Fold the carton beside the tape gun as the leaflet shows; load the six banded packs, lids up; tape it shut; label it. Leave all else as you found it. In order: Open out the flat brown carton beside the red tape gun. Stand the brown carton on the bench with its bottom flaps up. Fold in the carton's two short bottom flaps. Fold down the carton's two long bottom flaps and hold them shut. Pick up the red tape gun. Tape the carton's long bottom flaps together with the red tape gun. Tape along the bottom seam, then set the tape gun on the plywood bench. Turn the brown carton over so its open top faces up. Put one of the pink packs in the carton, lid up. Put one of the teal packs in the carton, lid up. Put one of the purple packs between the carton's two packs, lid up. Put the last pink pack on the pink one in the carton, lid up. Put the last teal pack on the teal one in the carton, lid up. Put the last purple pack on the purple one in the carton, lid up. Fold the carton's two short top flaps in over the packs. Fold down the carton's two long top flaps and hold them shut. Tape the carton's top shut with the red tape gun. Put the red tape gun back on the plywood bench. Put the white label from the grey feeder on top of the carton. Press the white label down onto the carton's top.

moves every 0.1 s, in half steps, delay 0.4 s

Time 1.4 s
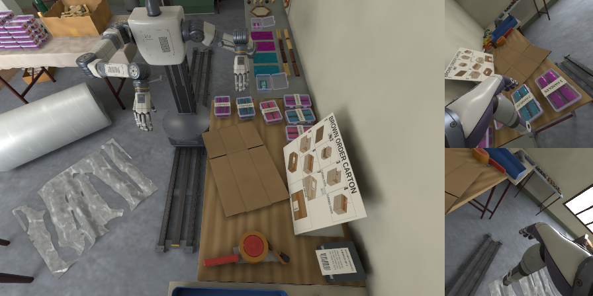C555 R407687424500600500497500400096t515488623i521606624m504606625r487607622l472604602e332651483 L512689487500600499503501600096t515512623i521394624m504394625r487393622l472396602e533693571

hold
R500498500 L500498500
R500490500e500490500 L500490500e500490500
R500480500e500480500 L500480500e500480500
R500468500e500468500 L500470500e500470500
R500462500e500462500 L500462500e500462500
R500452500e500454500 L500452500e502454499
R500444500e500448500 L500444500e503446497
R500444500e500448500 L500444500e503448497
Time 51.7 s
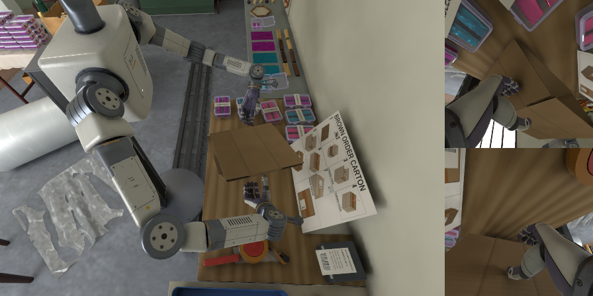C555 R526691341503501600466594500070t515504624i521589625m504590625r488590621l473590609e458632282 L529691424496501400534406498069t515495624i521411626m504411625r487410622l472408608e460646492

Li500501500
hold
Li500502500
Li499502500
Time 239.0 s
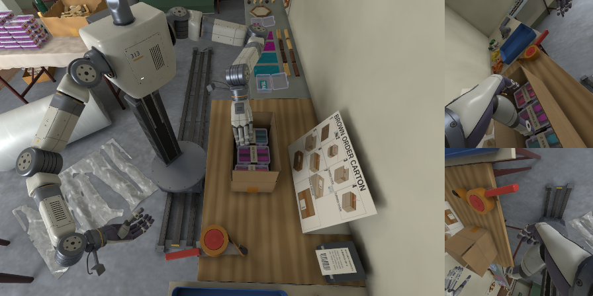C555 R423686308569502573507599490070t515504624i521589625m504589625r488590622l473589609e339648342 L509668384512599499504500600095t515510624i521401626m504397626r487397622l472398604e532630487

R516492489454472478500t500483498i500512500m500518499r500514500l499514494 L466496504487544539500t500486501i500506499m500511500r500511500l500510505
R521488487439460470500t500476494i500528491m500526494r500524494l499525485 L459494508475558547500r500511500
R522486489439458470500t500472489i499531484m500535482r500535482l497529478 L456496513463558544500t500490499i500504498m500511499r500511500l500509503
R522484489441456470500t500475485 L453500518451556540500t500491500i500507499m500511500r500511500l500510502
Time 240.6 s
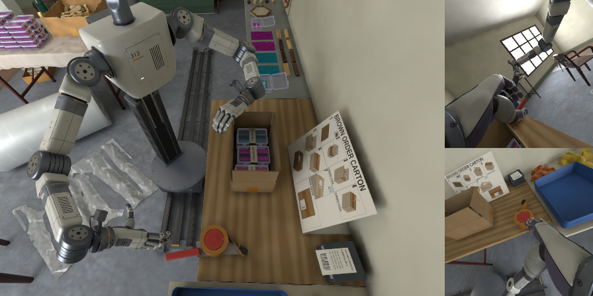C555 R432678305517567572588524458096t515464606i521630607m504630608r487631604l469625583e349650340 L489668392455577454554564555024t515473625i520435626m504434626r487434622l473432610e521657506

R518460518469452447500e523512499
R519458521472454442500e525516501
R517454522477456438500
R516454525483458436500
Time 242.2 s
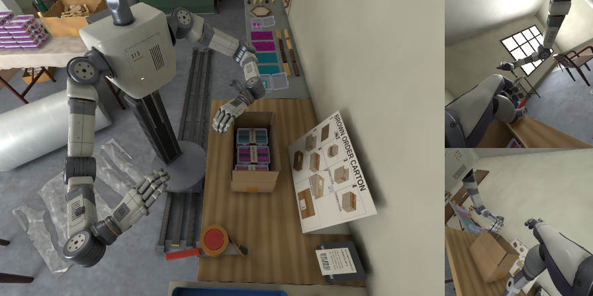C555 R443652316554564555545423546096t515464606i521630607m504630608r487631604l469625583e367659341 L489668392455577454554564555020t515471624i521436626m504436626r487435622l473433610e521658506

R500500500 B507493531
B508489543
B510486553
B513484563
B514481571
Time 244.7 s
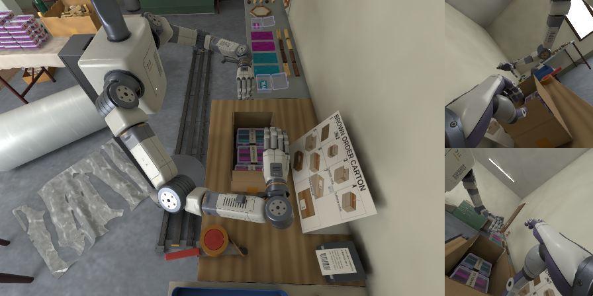C555 R530653349504564577503423564096t515464606i521630607m504630608r487631604l469625583e456660318 L514669437497577436504564576020t515471624i521436626m504436626r487435622l473433610e462658543

R504512568487500500500 L496502432516500499500e546482474
R502514570482500501500 L496500432529500498500
R504522570475500501500 L499502440537500497500
R504534570475500501500 L498512444541500496500
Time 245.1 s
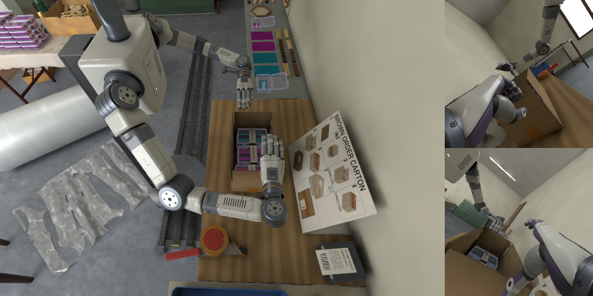C555 R530668355504564577504423564096t515464606i521630607m504630608r487631604l469625583e454666322 L514684436496577436504564577020t515471624i521436626m504436626r487435622l473433610e459665539

R504542568475500501500 L497520449543500497500m500498500
R504550561475500501500e500508508 L496528453543500497500m500497500
R503558553475500501500t500501501 L498534459543500497500
R503564545475502501500 L498540465541500498500m500498501
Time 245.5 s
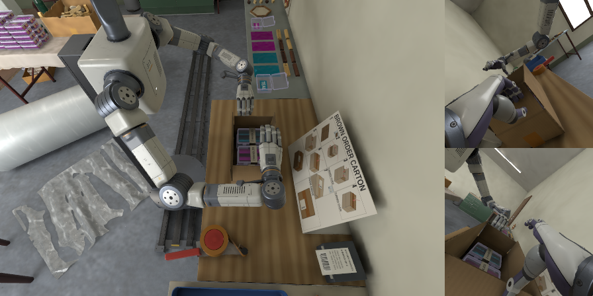C555 R530671367503573569504431572096t515463606i521630607m504630608r487631604l469625583e453669324 L513685424497586449505551586019t515471624i521436626m504437625r487435622l473433610e469660534

R503568539475502501500 L500544473539500499500i499497501
R503570530473500502500 L501544481537500499500e536476445
R502562520471500502500t500501501 L501534489527500498500e526480461
R501552516465500502500 L501520496516500499500i500497500
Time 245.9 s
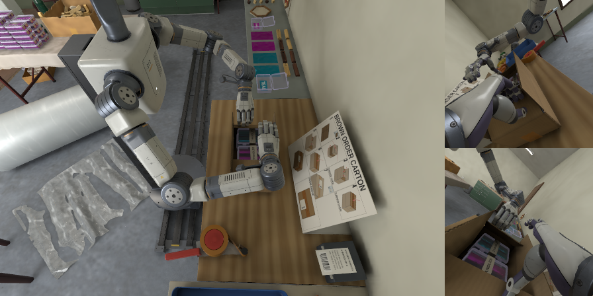C555 R531680378503584555504445584096t516463605i521630607m504630608r487631604l469625583e454670326 L513689416499597474505526596019t515471624i521438625m504435625r487435622l473433610e481652525

R502544512461500501500 L500512500m500501500
R501538510459500502500t500502501 Lt499500500
R502538508461500501500 Li501500500
R502536508463500503500t500502502 Lt499500500i500501500
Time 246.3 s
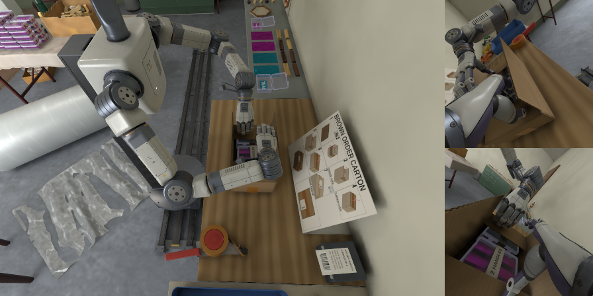C555 R531693384502593538505462592096t515463606i521630607m504630608r487631604l469625583e455671328 L512696412500600497506503600021t516471625i521436626m504435626r487435622l473433610e488647514

R502526506475500501500
R502512501 Li500502500
Lt499500500i500501500
Rm500499501
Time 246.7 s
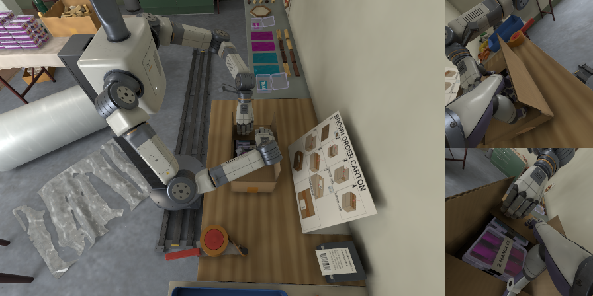C555 R531702385501600508505492600096t515463605i521630607m504630608r487631604l469625583e459668329 L512697412500600500506500600021t516471624i521434625m504435625r487435622l473433610e489646513

Rt500502502
L502482499499500504500
L502440501499500511500
L502406499499500519500
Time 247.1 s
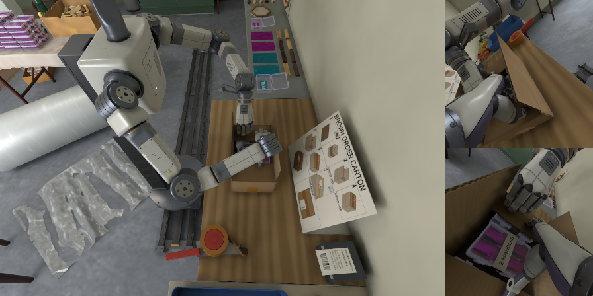C555 R531704385500600499505500600096t515463606i521630607m504631607r487631604l469625583e460668329 L512697412500600501506499600020t515471624i521436625m504436626r487435622l473433610e489646513

R500504500 L498402501499500525500
Rt500502502 L490424501501500531500
L484446501501500537500t501500500
Rm499498501 L480460502502500541500
Rm499498502 L480466502502500541500
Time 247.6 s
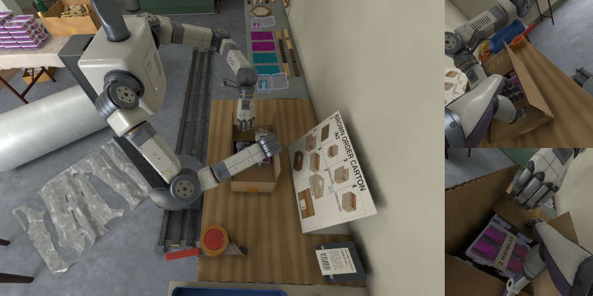C555 R531703385501600500505500600096t515463606i521630607m505631607r487631604l469625583e460668329 L512688412494600501505500600020t514471624i521436625m504436626r487435622l473433610e491643513

Rt500503502 L478466502502500541500
L478468502502500541500e504498486
Rm499498502 L478470502503500543500
L480470502503500543500
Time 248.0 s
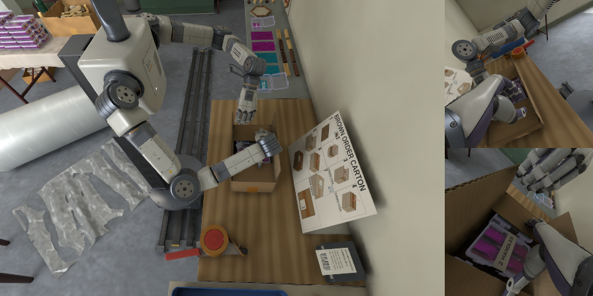C555 R531703385501600500505500600096t515463606i521630607m504631607r487631604l469625583e460668329 L508675413472596501506500600020t515471624i521436625m504436626r487435622l473433610e493640510

L475474501503500543500
Rt499502502 L471482502502500541500
Rt499502503 L466494504504500541500
L461506503502500541500
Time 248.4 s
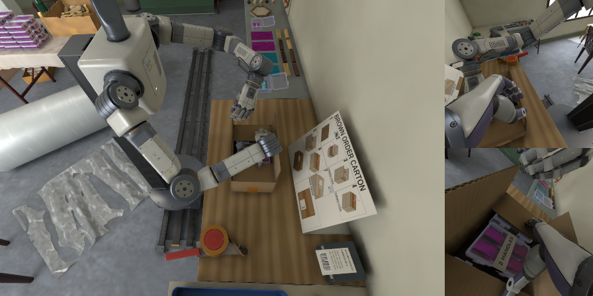C555 R531703385501600500505500600096t515464606i521630607m504631608r487631604l469625583e460668329 L503669413447585503506500600020t515470624i521436625m504436626r487435622l473433610e494640507

L455514503503500543500
Rm499498501 L453518504503500543500
L471520502502500533500e485530500
Rt499502501 L502522501501500518500
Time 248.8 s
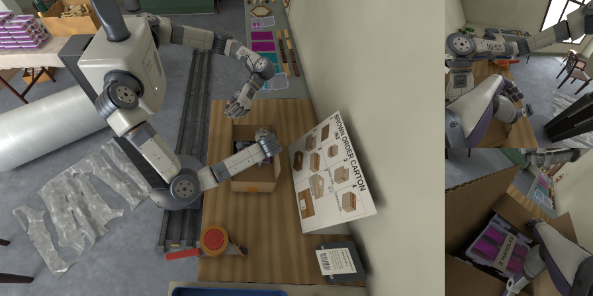C555 R531703385501600500505500600096t515463606i521630607m504631609r487631604l469625583e460668329 L496664414426567504506500600020t515470624i521436625m504436626r487435622l473433610e493643505

Rm499497501 L531522499
L541522498
L543522497499500496500
Rm499498501 L543528497500500492500
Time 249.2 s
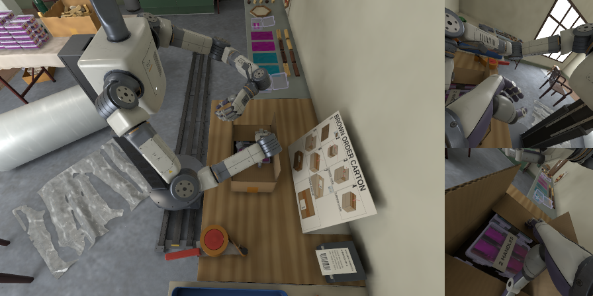C555 R531703385501600500505500600096t515464607i521630607m504631608r487631604l469625583e460668329 L488666414410543505506500600020t515470624i521436625m504436626r487435622l473433610e490651504

Rt500502501 L546534499501500483500l495499500
L548542498503500476500
L544550499502498472500
Rt501502502 L535552498502498470500l493498500
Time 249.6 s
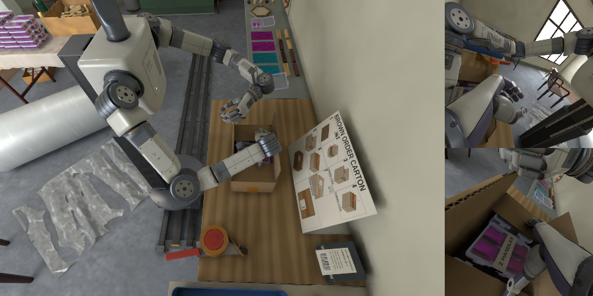C555 R531703385501600500505500600096t514464606i521630607m503630608r487631604l469625583e460668329 L495669414410544505506501600020t515470624i521436625m504436626r487435622l477434609e491651499

L527552498501500468500l492498500
L519550501502502466500e501492510
L515540500502500472500l493499501
L508524500502500485500l494500501
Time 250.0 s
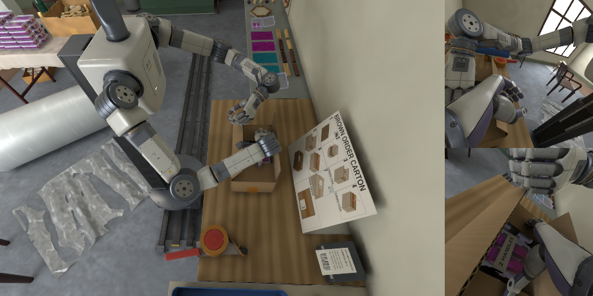C555 R531703385501600500505500600096t514464606i521630607m504630608r487631604l469625583e460668329 L502675414417556504506502600020t515470624i521436625m504436626r487435622l477434609e492649497

Ll493500501
Rm500499501 L504508501502500499500l493501500
hold
Rt501502502 Ll495500500
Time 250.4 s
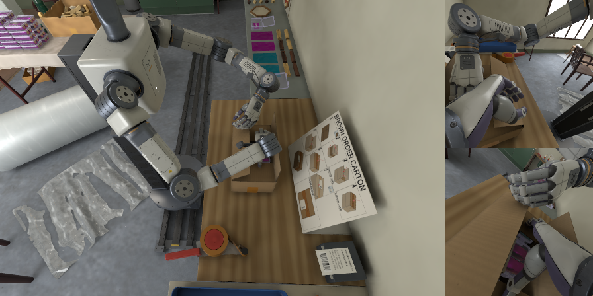C555 R531703385501600500505500600096t515464606i521630607m504630608r487631604l469625583e460667329 L507683413432573503506501600020t515470624i521436625m504436626r487435622l473432609e492648499

Ll495500500
R503490495
R502450485 Ll495501500
R504418478499502496500m500498501
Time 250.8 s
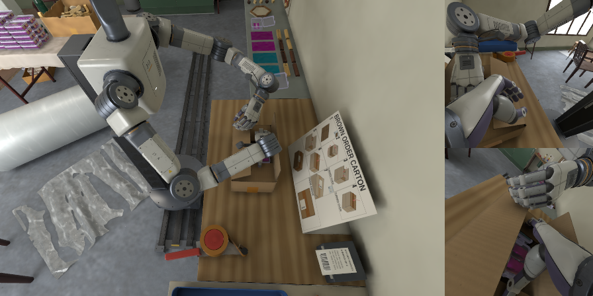C555 R531703385501600500505500600096t515464606i521630607m504630608r487631604l469625583e460667329 L507684413434575503506501600020t515470624i521436625m504436626r487435622l472433609e492648499

R511412476500502485500t501500500m500499501 Ll495501500
R521430479499500475500t500499499m500501500 L503512503501498498500
R530452483498500467500m500501499 L501528504500498487500l495501501
R535464485497500461500t499499499 L499544502501498475500
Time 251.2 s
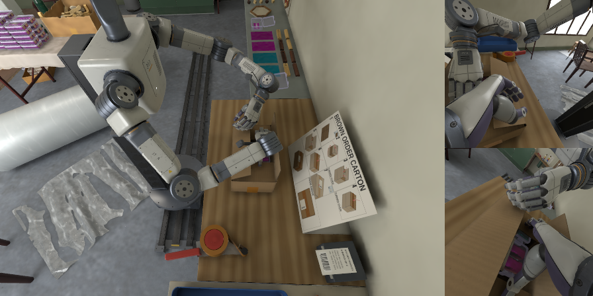C555 R531695383501600500505500600096t516465608i521630607m504629609r487631604l469625583e461665327 L507684413433575504506501600020t515470624i521436625m504436626r487435622l473433609e492648499

R536472487498500459500 L495554504502500470500
R536472487498500459500 L493548504500500473500l493500500
R535472485498500459500 L495534504502500485500
R535472485497500457500 Lr500499500
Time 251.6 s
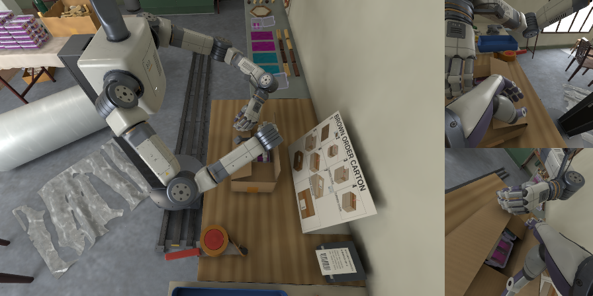C555 R536685379518598499506500600096t516464607i521630607m504630608r487631604l469625583e460662324 L507687413438578503506501600020t515470624i521436625m504436626r487435622l474434609e492648500

R538472487497500457500 Ll496500500
R538476487498500459500 Ll498500500
R538478487498500459500 Lr500498501
R538488488497500457500
